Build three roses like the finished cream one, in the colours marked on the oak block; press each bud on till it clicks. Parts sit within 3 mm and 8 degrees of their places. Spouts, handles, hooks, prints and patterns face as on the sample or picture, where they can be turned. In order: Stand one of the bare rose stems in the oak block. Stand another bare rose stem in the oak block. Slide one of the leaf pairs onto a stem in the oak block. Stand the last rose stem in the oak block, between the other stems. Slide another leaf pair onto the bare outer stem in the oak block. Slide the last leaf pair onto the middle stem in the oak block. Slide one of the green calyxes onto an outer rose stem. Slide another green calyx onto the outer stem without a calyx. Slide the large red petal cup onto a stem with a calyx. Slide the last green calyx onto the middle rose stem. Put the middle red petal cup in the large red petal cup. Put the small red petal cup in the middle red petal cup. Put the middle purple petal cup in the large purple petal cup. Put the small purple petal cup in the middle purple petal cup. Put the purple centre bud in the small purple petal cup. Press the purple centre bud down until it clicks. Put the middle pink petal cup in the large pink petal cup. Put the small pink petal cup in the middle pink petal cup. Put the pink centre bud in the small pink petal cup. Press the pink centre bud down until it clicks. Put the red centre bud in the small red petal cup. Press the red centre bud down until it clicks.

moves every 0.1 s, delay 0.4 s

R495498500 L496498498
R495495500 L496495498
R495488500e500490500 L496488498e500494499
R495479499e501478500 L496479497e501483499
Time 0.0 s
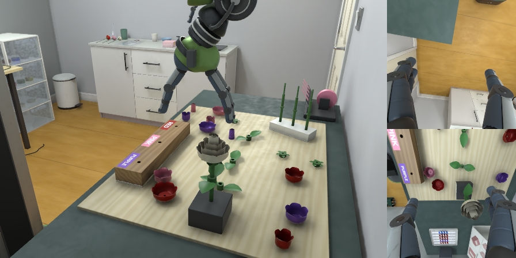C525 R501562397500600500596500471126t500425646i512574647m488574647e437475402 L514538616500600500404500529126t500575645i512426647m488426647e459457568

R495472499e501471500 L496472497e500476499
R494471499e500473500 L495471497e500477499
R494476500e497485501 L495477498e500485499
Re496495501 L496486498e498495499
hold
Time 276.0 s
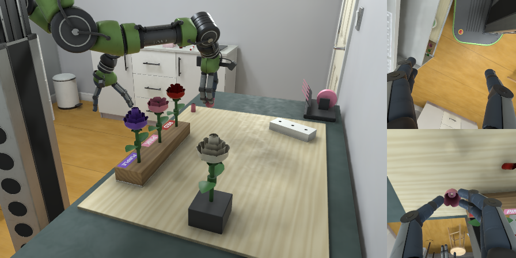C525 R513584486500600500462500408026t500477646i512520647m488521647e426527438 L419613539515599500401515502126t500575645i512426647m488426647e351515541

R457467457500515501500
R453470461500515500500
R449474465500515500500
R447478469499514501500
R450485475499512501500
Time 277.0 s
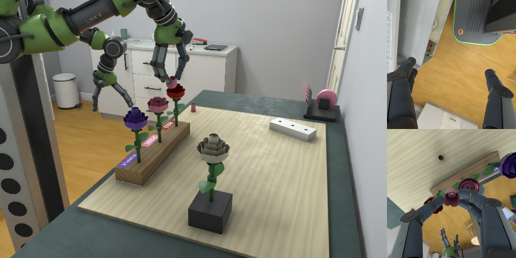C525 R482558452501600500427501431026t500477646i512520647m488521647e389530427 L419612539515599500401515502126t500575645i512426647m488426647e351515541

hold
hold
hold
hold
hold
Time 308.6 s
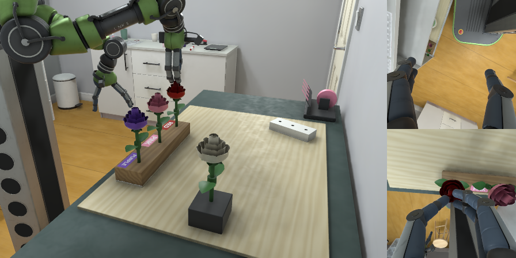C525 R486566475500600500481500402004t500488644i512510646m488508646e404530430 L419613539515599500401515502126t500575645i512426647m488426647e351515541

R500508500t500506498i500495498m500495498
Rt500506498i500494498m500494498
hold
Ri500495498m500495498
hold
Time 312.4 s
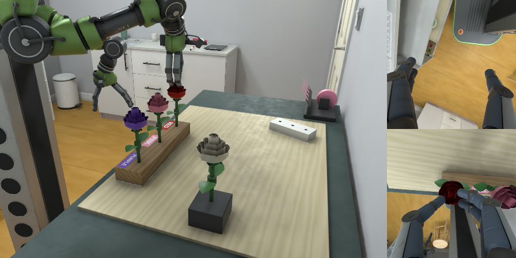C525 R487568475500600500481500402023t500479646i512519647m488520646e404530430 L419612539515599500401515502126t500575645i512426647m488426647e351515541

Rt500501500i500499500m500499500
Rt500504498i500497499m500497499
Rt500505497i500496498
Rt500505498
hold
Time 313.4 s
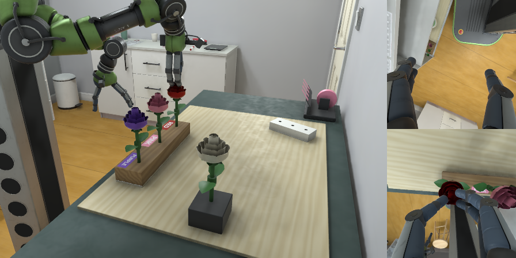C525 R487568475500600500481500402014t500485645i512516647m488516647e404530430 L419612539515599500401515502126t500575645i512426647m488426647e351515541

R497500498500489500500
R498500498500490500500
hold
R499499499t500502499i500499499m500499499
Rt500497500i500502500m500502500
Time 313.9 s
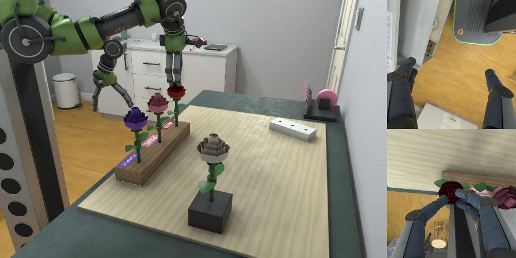C525 R487568475500600500484500401014t500485646i512516647m488516647e404530430 L419612539515599500401515502126t500575645i512426647m488426647e351515541

Rt500493500i500505500m500505500
Rt500493500i500505500
Rt500496500
hold
hold
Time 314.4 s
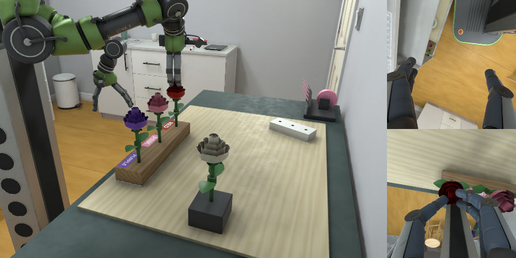C525 R486568475500600500491500400016t500483645i512517647m488517647e405530430 L419613539515599500401515502126t500575645i512426647m488426647e351515541

hold
R499498500
R499496500
R499494500
R500492500
R500491500
R500491500
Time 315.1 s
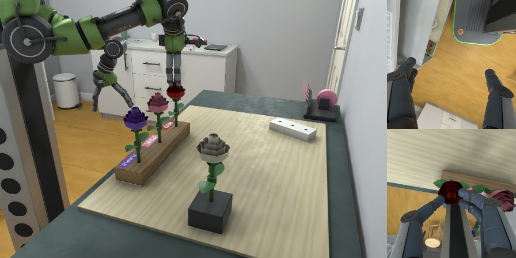C525 R486567475500600500491500400026t500478645i512521647m488521647e405530430 L419613539515599500401515502126t500575645i512426647m488426647e351515541

R499492499
R499493499
hold
R500497500
hold
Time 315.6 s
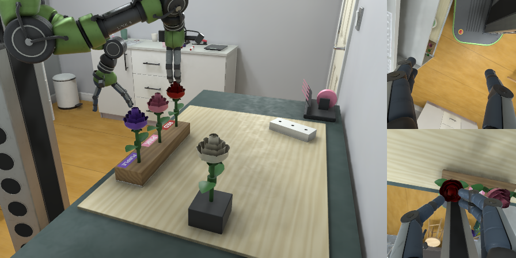C525 R486564475500600500491500400026t500478645i512521647m488521647e406530430 L419613539515599500401515502126t500575645i512426647m488426647e351515541

hold
hold
hold
hold
R498495500
R496489500
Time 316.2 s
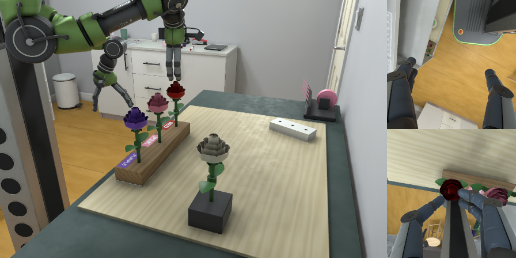C525 R486563475500600500491500400026t500478645i512521647m488521647e406530430 L419613539515599500401515502126t500575645i512426647m488426647e351515541

R490481502
R482474505t500496500i500504500m500504500
R470470508t500487500i500512500m500513500
R460468511t500484500i500516500m500517500
R452470513
R449472514
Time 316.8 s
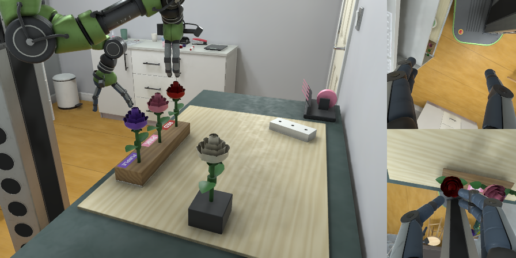C525 R485559475500600500491500400026t500478645i512521647m488521647e406530430 L419613539515599500401515502126t500575645i512426647m488426647e351515541

R452478513
R459483511m500501500
R470488508t500499500
R480492505
R489496503
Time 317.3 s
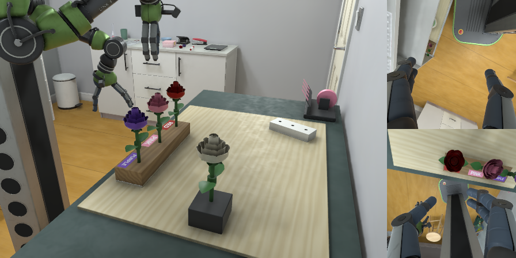C525 R468547480501600500491500400058t500462645i512537647m488538647e399530428 L419613539515599500401515502126t500575645i512426647m488426647e351515541

hold
hold
hold
hold
hold
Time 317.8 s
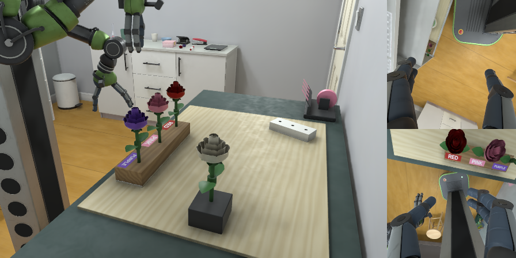C525 R458543483500600500491500400060t500461645i512538647m488538647e394530424 L419612539515599500401515502126t500575645i512426647m488426647e351515541

hold
hold
hold
hold
hold
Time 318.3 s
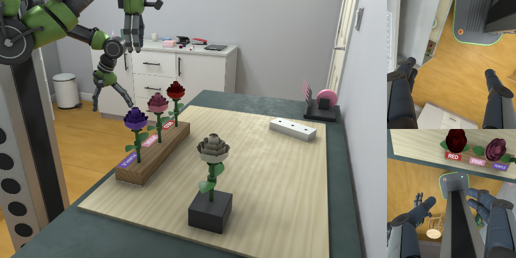C525 R457543483500600500491500400060t500461645i512538647m488538647e394530424 L419612539515599500401515502126t500575645i512426647m488426647e351515541

hold
hold
hold
hold
hold
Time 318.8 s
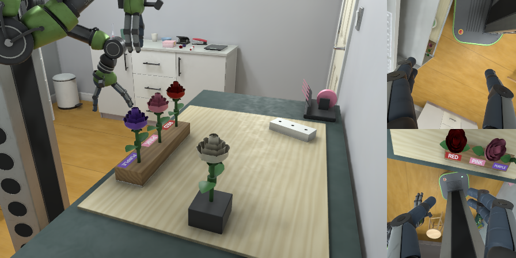C525 R457543483500600500491500400060t500461645i512538647m488538647e394530424 L419612539515599500401515502126t500575645i512426647m488426647e351515541

done
